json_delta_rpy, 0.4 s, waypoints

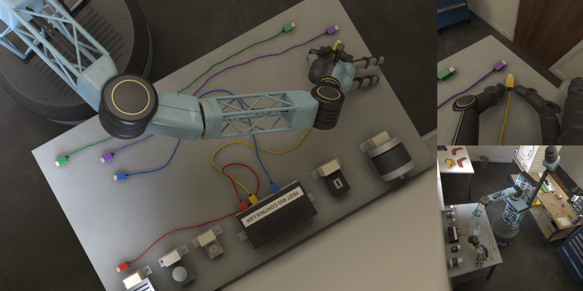R 792 484 24, -26 64 -72, 90 43 6, 18, tips 0 -22 176, 30 121 160, 0 19 178, -30 125 157. Base. Camera 820 -11 1486, -6 6 -100, 72 70 0

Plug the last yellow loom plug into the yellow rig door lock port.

{"arm": {"position": {"x": -0.1, "y": -0.3, "z": -0.7}, "rotation": {"roll": 0.0, "pitch": -0.2, "yaw": 0.0}, "grip": 0.03, "thumb": {"thumb_x": 0.0, "thumb_y": 5.6, "thumb_z": 0.0}, "index": {"index_x": 0.0, "index_y": 3.6, "index_z": -3.5}, "middle": {"middle_x": 0.0, "middle_y": -8.0, "middle_z": 0.0}, "ring": {"ring_x": 0.0, "ring_y": -0.2, "ring_z": -0.2}}, "base": {"forward": 0.4, "left": 0.0, "turn_left": -0.1}}
